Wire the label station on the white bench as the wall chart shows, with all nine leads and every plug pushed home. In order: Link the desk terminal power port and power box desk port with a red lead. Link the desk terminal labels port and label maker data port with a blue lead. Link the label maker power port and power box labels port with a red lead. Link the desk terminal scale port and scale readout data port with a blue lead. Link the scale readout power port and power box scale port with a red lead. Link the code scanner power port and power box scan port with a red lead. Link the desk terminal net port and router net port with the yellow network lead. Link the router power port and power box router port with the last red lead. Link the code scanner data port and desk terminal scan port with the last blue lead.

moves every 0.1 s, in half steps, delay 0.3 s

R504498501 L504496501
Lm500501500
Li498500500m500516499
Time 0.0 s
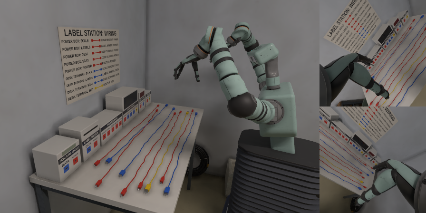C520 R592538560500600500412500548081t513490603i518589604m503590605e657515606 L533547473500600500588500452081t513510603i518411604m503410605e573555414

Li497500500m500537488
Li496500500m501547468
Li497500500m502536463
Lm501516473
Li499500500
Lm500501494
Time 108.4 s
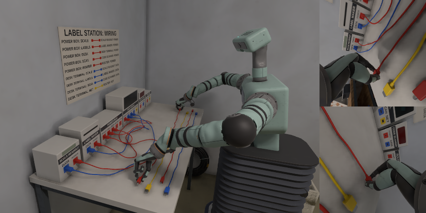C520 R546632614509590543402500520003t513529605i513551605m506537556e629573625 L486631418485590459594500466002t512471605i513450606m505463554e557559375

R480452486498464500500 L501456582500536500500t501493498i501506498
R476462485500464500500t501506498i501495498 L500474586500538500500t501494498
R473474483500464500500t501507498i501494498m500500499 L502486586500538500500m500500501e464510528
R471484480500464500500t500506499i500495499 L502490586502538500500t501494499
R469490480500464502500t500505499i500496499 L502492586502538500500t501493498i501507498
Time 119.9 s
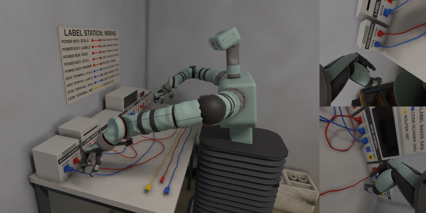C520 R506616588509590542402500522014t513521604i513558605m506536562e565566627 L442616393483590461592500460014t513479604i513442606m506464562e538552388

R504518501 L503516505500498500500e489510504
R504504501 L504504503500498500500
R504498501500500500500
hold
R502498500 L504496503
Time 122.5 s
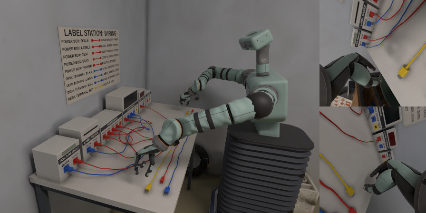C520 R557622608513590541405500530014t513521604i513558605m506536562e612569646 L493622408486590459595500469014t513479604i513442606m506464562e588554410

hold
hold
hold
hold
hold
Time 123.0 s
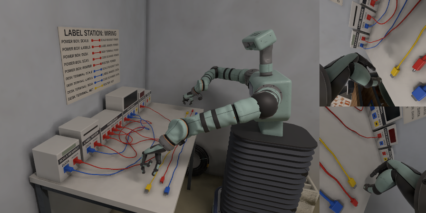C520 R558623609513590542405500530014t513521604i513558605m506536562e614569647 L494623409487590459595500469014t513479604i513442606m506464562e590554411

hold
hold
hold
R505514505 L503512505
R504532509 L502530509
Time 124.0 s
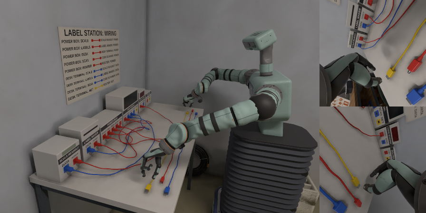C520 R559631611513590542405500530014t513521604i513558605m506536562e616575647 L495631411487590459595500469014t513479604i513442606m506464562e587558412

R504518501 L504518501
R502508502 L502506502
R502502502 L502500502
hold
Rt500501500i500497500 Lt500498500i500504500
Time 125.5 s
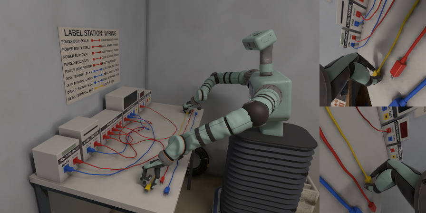C520 R559641611513590541405500531008t513524604i513551605m506536562e616581647 L494641412486590459595500469006t513475604i513449606m506464562e585563413

Rt501504499i501497499m500500497 Lm500500497
Rm500500497
Ri500496499 Lm500500497
hold
R502494500 L504494501500502500500
R502482500500498500500 L505476507500504500500m500500498
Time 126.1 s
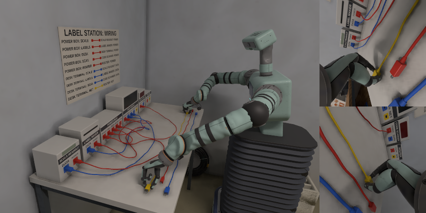C520 R559641611513590541405500531007t513525604i513551605m506537557e616581647 L494641412486590459595500469005t513474604i513449605m506463557e585563413

R502466502500494500500 L507454520500506500500t501491498i501509497m500500498
R501454504500486500500 L511438537500512500500t501495499i501505499m500499498
R503448507500480500500 L514430556500520500500t501496499i501504499m500499500
R502448511500476500500 L516430568500524500500t501494499i501506499
R498448512500474500500 L518434577500526500500t501493499i501507498
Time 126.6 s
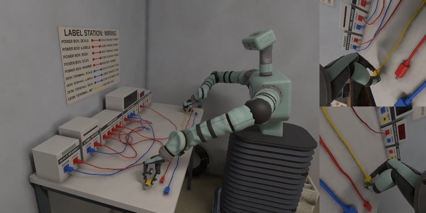C520 R559635611511590542403500525007t513525604i513551605m506537557e617577648 L495633416484590460593500464006t513475604i513450605m506463554e588558412

R498452512500474500500 L520446587500528500500t501492498i501509497
R498458512500474500500 L521458594500528500500t501491497m500500499
R497464514500474500500 L520472597500528500500t501490497i501510497
R497468518500472500500 L522484602502528500500t501489497
R496474522500472500500 L524490602502526498500t501491498i502509497
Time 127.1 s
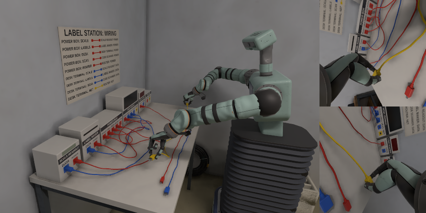C520 R558622614501590544400500501007t513525604i513551605m506537557e625569654 L499618437474590464582500442006t513475604i513450605m506462554e591551411

R496480522498474500500t500504499 L524492600500526498500t501490497i502510496
R494486523498474500500t500503499m500500499 L522494600500528500500t501491498i502509497
R493492525500472500500 L522494600502526500500t500494498i500505498e465510522
R493492527500472500500t500504499 L522494602502526500500t501495499i500504499m500500501e461514525
R493494527498474500500t500506499i501495499 L522492600500526500500m500501502e460520527
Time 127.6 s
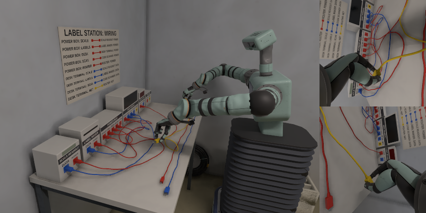C520 R556616619490590542403500476007t513525604i513551605m506537557e635564659 L504616465466590472564500423006t513475604i514450605m506462553e586554413

R491494525500472502500t500505499i501496499 L522494598500526500500e458522531
R491494525500472502500t500505499i501495498m500501499e520488504 L522496600500528500500t501496499m500500502e453520536
R493496525500472500500t500506499i501493498 L522496600500528500500
R494496523500472500500t500505499i500494498m500501498 L522496598502526500500
R494500521500474500500t501506498i501494498 L522500598502526498500
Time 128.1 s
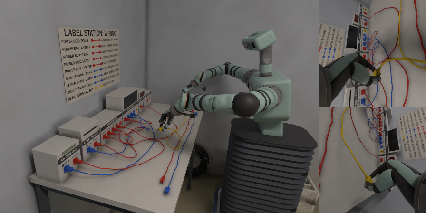C520 R552616626479590538413500451006t513525604i513551605m506537556e642562661 L509615493460590481543500410006t513475604i513449606m506463555e576558421

R494500521500474500500t501508498i501493498 L522500598502526500500
R494500521500472500500i501492497m500500499 L522502598500526500500
R494502519500472500500t500510497i501491497 L520500597500526500500t500495499
R494502519500472500500 L522502598502526500500
R494502521500472500500i501490497 L522502598502526500500i501506498
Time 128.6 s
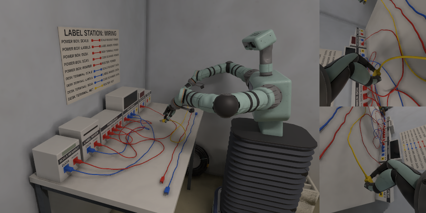C520 R550616632470590531428500430006t514525604i513550605m506538554e645560662 L515616521457590491520500402007t513475604i513449606m506463556e563564435

R494502521500472502500i502490497m500500499 L520502597502526500500t501494498i501507498
R494502519500472502500 L520500597502528500500t501492498i501508498m500500499
R495502517500472500500 L522502598500528500500t501491497i501509497m500500498
R495502517502474500500 L521502595502526502500t501490497i502510497
R493500515502476500500 L519502591502524502500t501489497i502511496m500500498e488510583
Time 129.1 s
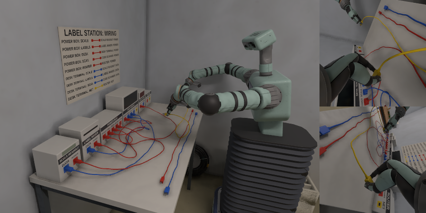C520 R547617638463590521449499414006t513526604i513550605m506538553e644564662 L520617549457590502494500400006t513475604i513449606m506463556e554569454

R495500513500478500500 L519500583502522500500
R498500510500484500500t501506499i501493498 L514498564502518500500
R499498504500492500500t501503500i500496499m500500501 L511498541502512500500
R500496500502496500500m500499502 L507498518
Rt500504499m500499503 Lt501491497i501508497
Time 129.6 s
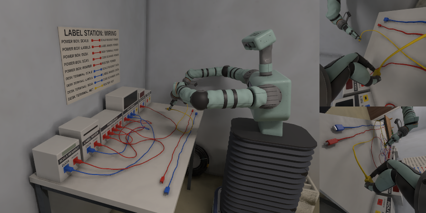C520 R545619642459590513469499405006t513526604i514551605m506538552e641569661 L524618573458590512473500404006t513475604i513450605m506463553e551572475

Lt501494499i501505499
Lt500495499i500504499m499500501
Lm499500502
hold
R501496496 Lm500500502
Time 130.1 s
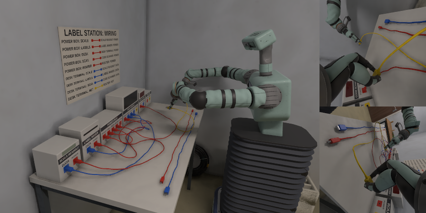C520 R545619643459590513470500404007t514525604i513551606m506537555e640569661 L525618576459590513471500404006t513475604i513449606m506463553e551572478

hold
hold
R503496496
hold
hold
hold
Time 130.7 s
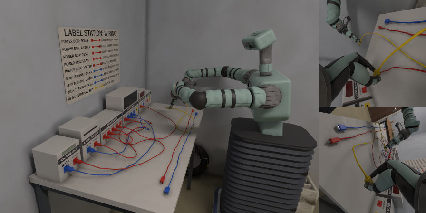C520 R545619643459590513470500405007t514525604i513551606m506537555e640569661 L525619576459590513471500404006t513475604i513449606m505463556e551572478

B507500500
B518499500
B530499499
B540499499
B548499499
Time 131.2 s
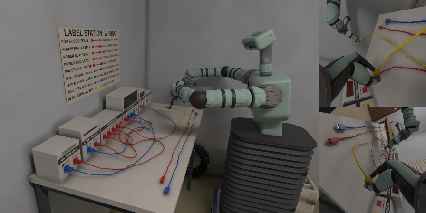C520 R543618643458590513470500405007t514525604i513551606m506537555e637569662 L522617576458590513471500404006t513475604i513449606m505463556e548572479

B552499499
B552499499
B549499499
B543499499
B533499499
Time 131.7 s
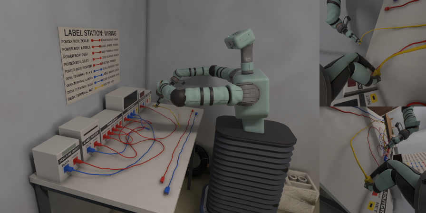C520 R517619652459590513470500405007t514525604i513551606m506537555e613569670 L496619586459590513470500405006t513475604i513449606m505463556e524572488

B521499500
B509500500
hold
hold
hold
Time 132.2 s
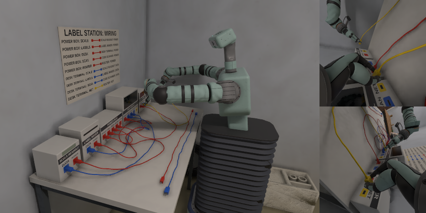C520 R503619658459590513470500405007t513525604i513551606m506537555e600569675 L482619591459590513470500405006t513475604i513449606m505463556e509572492

L496502501
hold
hold
hold
hold
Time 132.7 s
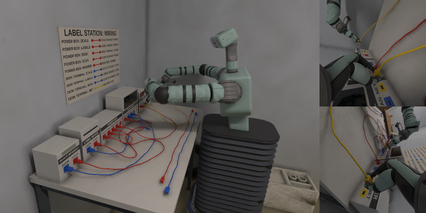C520 R503619658459590513470500405007t513525604i513551606m506537555e599569675 L483619591459590513470500405006t513475604i513449606m505463556e509572493

hold
hold
R492514499498500498500 L494516499500500498500
R486534501497498493500 L486534501501500496500
R479548502498498491500 L477548504501498494500
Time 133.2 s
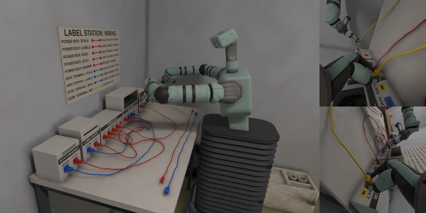C520 R504619658459590513470500405007t513525604i513551606m506537555e599569675 L483618591459590513470500405006t513475604i513449606m505463556e509572493

R473552503498498491500t500505499 L475552505501498494500t502495499
R473536505497498493500t500506498i501494498 L475538505t502494498i501507498
R477514506t500508498i501493498m500500499 L477516504t501492498i501508498m500500499
R487500502i501492498m500501498 L487500502i501509497m500500498
Rt500505499i500495499 L498496498t501491498i502510497
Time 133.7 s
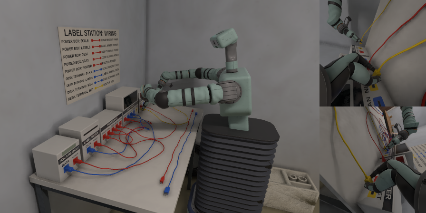C520 R497631659465593509472499404006t513525604i513551605m506537555e589577670 L476631593463592513471502404006t514475604i513449606m505463556e511581498

Rt500504499m499500500 Lt500494499i501507498
Rm500500502 Lt500495499i500504499
R500496498 Li500504499m500500501
L500496498m500500502
R498496500498500500500 L498496500500502500500
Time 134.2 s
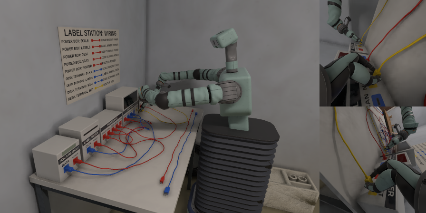C520 R496631660465593509472499404007t513525604i513551606m505537554e587578669 L475631593462592513471502404006t514475605i513449606m505463554e511582499

R496496501496498499500 L498496500500504502500
R494496501 L496496501
R494496499 L492496500
R494494499 L492496500
R494496499 L496496499
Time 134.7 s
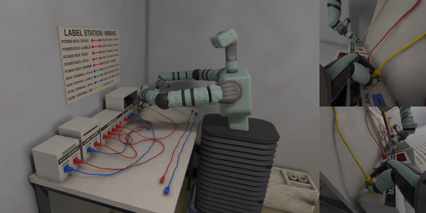C520 R494631660465594507472497404007t513525604i513551606m506538556e584579668 L474631594462592514469501405006t514475605i513449606m505463556e511582500

L496496499i501506498
Rt500505498i501494498 Lt499493498i501507498
Rt499507498i501493498 Lt499492498i501508498m500500499
Rt499508498i501492497m500500499 Lt499491497i501508497m500500498
R498496500t500515496i502486495 L498498498500502502500t500484495i503516494m500500499
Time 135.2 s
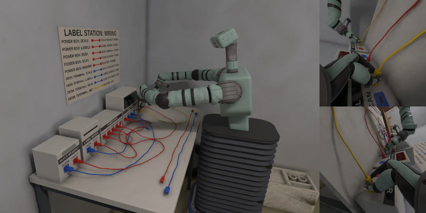C520 R493631660465594507472497404007t514525604i513551606m506538556e583579667 L472631594462592514469502405006t515475605i513449606m505463556e511582502

R496496501500498500500t502525490i505476489 L496498497500504502500t501474488i505525487
R495496503500494500500t503532484i507470482 L493498497500506500500t502468484i506531482
R493496503500492500500i507469482m500500499 L491498496500508500500i506531482m500500499
R493498503500494500500i507468481m500500498 L492498499500508500500
R493498503502494500500i507468482 L492498499500508502500
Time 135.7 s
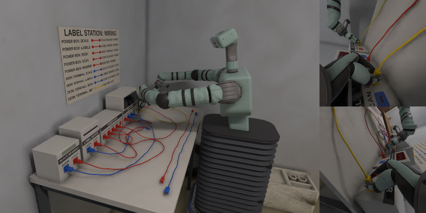C520 R493631661465594506475497403004t514527604i513550605m506538555e581580666 L471631594462591515466501406004t515473604i514450605m505463554e512583503

R491498504502494500500 L490500498498508502500
R489498506500496500500e475512479 L486500497
R487498506500498500500e475514479 L484500499500502500500
R484500507e474508477 L482502501500502500500
R484500507502500500500t500529486i507467481e475504479 L482502501
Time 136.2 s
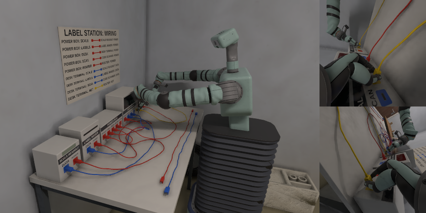C520 R492631662465594504481497402003t516528603i513551606m506538553e577581663 L470631594463591516460500409003t516472604i514450605m505463553e512584505

Re484500489
L488500498t498470485i506532481m500499499
R491500504
hold
hold
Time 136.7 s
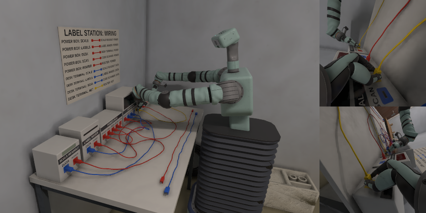C520 R490631662465594504482498402003t518530603i513552606m506538553e574582660 L469631595464592517458500409004t517472604i514450605m505462553e513584508

R498498502t499516494i503479492 L494500497t498483494i503520492
R502498498t500502500i500498500 L502500498t500498500i500502500
Rt500499500i499501500 Lt500501500i500499500
R502498498i497501499 L501496496t500499500i501500500
R507482495500502500500t499499499i499501499 L509476494t500500499i501500499
R514466492500508502500t499501500i499499500 L522452490
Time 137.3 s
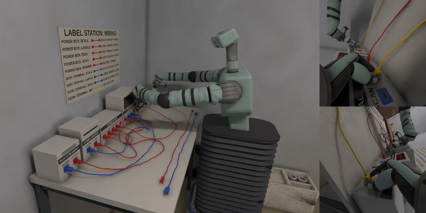C520 R490631662465594505481498402005t519528604i514554607m506538553e575582661 L469631595463592517459500409006t518474604i513448606m505462553e513583506

R516462491500516502500t499495500i499504500m500500501 L538432483502496500500t500504499i500497499
R518466491502522500500t497494501m500499504 L549426468500490500500t498503500m500501503e484450444
R516474491502526500500t496495501i500503499m500500504 L538442440500484500500t497503501i499496500m500502506e487450426
R514478492500528500500m499500505 L518464414500480500500t496501501m500502506
R514480492500528500500t497499500m499500505 L500480400500476498500m500501506
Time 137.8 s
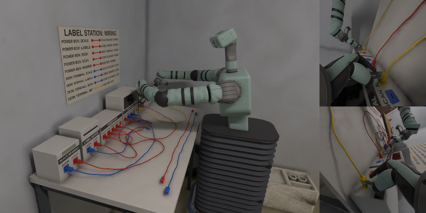C520 R493625661466593509470499404011t517524604i513557606m506537554e584579668 L476619591462591515462500407010t517476603i514445605m505462553e509575496

R514482492502528500500i500499500m500500502 L489492396498476498500m500500504
R514480492502530500500t499500500m500500502 L485498395498476498500m500499503
R514480492502530500500i500499500m500500503 L485500395498476500500
R514480492502528502500i500499500 L485500395498476500500
R514480492502528502500i500499500e513470507 L485500395500476500500
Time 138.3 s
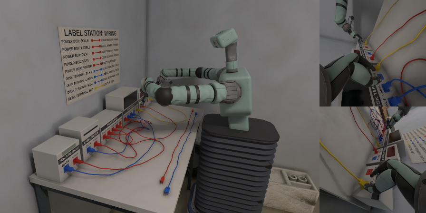C520 R496620660470593520445500416013t513522604i513558605m505537560e593574673 L476614565459591507483500401011t513477604i513443605m505464561e511568471

R514480492502528500500 L483500395500474500500
R514482492502530500500 L483498395498474500500
R514484490502530500500 L485498397498476500500
R517486487502530500500i500499500 L487500398498476500500
R519490485500530500500t500501500 L485500397500472500500
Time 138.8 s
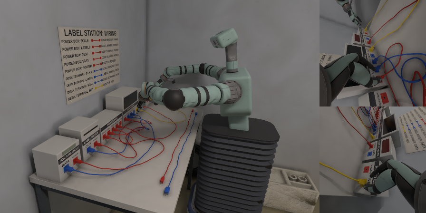C520 R499616659475593528426501432013t513522604i513557605m505537562e597567675 L472614540458591498504500400012t513477604i513443605m505463562e519565453

R520492481500528500500 L485498397500470500500
R522496480502530500500 L484498399498468500500
R524498478502530500500 L484498399498466500500
R524498478502530500500 L486498402500464500500
R525498476502530500500 L486498404500464502500
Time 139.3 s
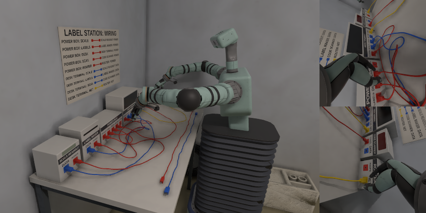C520 R505614655484592536409501458011t513522604i513556606m505537563e600562675 L467615508461591486533500405012t513477604i513443605m505463562e534559435

R525500474500530500500 L485498406498464502500
R525500476500530500500 L485498406498462500500
R525498476502530500500 L486498404498462500500
R527500475502530500500 L486498404498464502500
R527500475502530500500 L486498404498464502500
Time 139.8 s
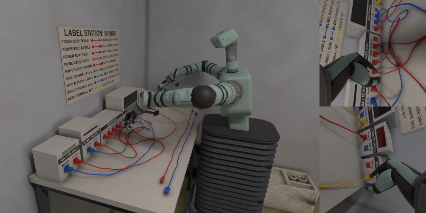C520 R511615649495591541401501485011t513523604i513556606m505537563e598562675 L463615481467591473563500422012t513477604i513443605m505463562e544553428

R527500475502530498500 L485498406500464502500
R527502475502530498500 L485498406500464502500
R525504476502528500500 L485498408498464502500
R517512485502526500500 L487506418498464500500
R510522492502522500500 L490514435498468500500
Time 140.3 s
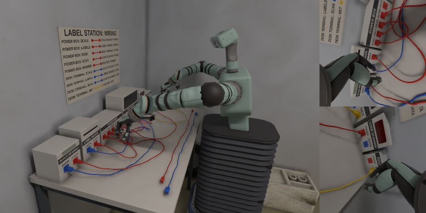C520 R519615642507590542401501514011t513523604i513556606m505537563e592563673 L459616454478590464585500448012t513477604i513443605m505463562e550550425

R505526495500514500500 L494524464498480502500
R504524499500506500500 L500530490500492502500
R504514503 L504518501
hold
hold
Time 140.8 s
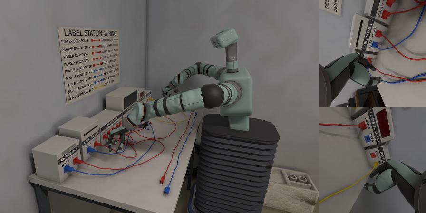C520 R521621639513590542405500530011t513523604i513556606m505537563e586566670 L457621439486590459595500469012t513477604i513443605m505463562e549553425

hold
hold
hold
L502496502e493498505
R502498502e498494500
hold
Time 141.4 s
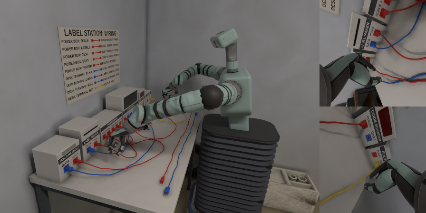C520 R521622639513590542405500530011t513523604i513556606m505537563e586567670 L457622440486590459595500469012t513477604i513443605m505463562e548553425

L504496503
hold
R502496500
L502496500 B497500500
B487500500
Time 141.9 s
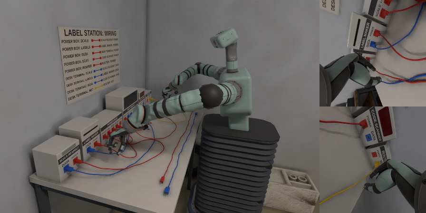C520 R521622640513590542405500530011t513523604i513556606m505537563e586566670 L457622440486590459595500469012t513477604i513443605m505463562e548552426

B474500501
B461499501
B451499501
B443499501
B440499502
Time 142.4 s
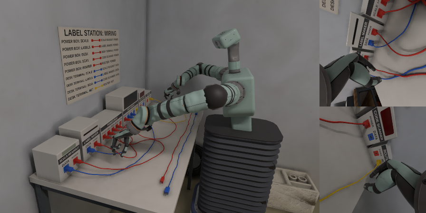C520 R530622637513590542405500530011t513523604i513556605m505537563e596565667 L466623437487590459595500469012t513477604i513443605m505463562e559552422

B441499502
B444499501
B451500501
B461500501
B474499501
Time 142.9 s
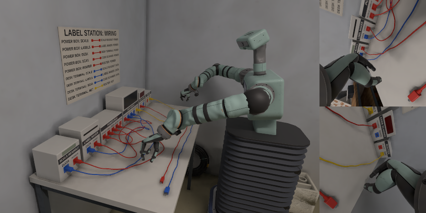C520 R561622627513590542404500529011t513523604i513556605m505537563e625566658 L498622427486590459595501469012t513477604i513443605m505463562e589552413

B488500500
hold
hold
hold
hold
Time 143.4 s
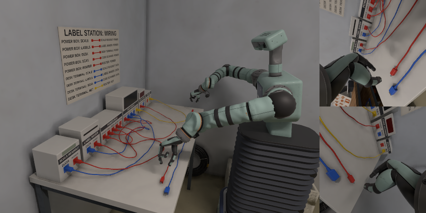C520 R573622623512590542404500529011t513523604i513556606m505537563e637566654 L510622423486590459595501470012t513477604i513443605m505463562e600553409

hold
hold
hold
hold
hold
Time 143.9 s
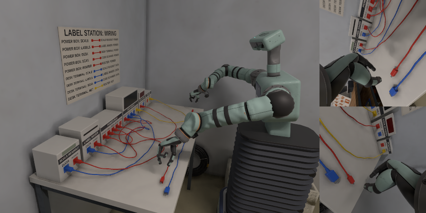C520 R572622623512590542404500529011t513523604i513556606m505537563e637566654 L510622423486590459595501470012t513477604i513443605m505463562e601552409

R504514501 L502512502
R502532502 L502530502
R500550502 L498548502
R500558502500502500500 L495558503
R500556502 L497554504
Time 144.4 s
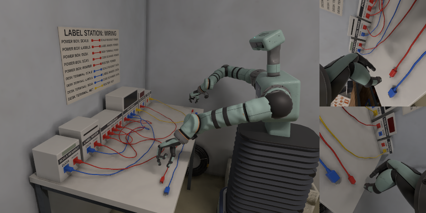C520 R572626623513590542404500529011t513523604i513556605m505537563e636568654 L509626423487590459595500470012t513477604i513443605m505463562e599554410

R502546502 L502542502
R504532501 L504528501
R504518501 L504518501
R504508501
L502500500498500500500
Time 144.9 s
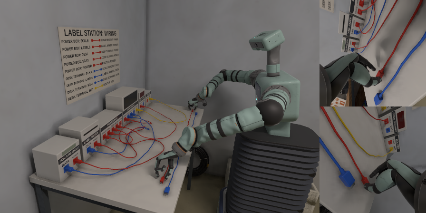C520 R571640624513590542405500530011t513523604i513556606m505537563e635576653 L508640424487590459595500470012t513477604i513443605m505463562e595561411

hold
Rt500502500i500497500 Lt500498500i500501500
Rt500504500i500495500 Lt500496500i500503500
Ri500494500
Rt500504500i501494500 Lt500496500i500504500
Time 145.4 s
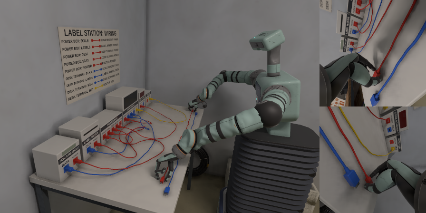C520 R572641624513590542405500530011t513523604i513556606m505537563e635577652 L508641424487590458595500470011t513477604i513443605m505463562e595562411

Rt500504500i501494500 Lt500496500i500504500
Rt500504500i501493500 Lt500496500i500504500
Rt500502499i501495498 Lt500496500i500505500
Rt500506498i501492497m500500498 Lt500496500i500505500
Rt501511496i502489495m500500497 Lt501498499i501503499
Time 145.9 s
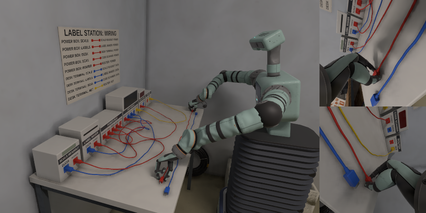C520 R572641624513590542405500530004t513527605i513550607m505537563e635577652 L508641424487590458595500470004t512472604i513447605m505463562e595562411

Rt500510497i501491496 Lt501494497i501507497m500500499
Rt500506498i501495498m500500497 Lt501490496i502511496m500500497
Rt500504499i501496499
Rm500500497 Lm500500497
Lm500500497
